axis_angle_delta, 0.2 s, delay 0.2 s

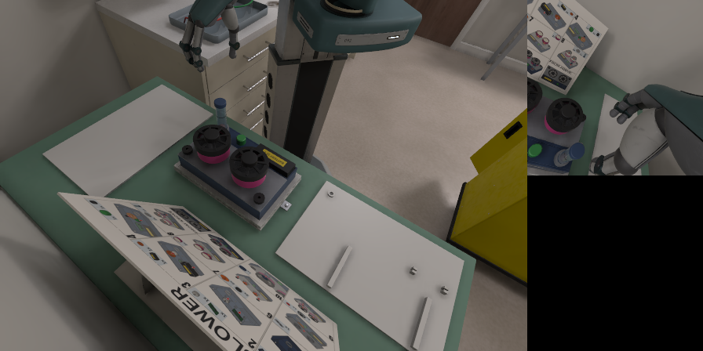R 210 -367 271, 0 0 -100, 35 -94 0, 65, tips 15 7 124, 24 87 126, 6 87 126. Base. Camera 716 -421 563, -54 20 -81, 26 96 6

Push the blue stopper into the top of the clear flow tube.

done
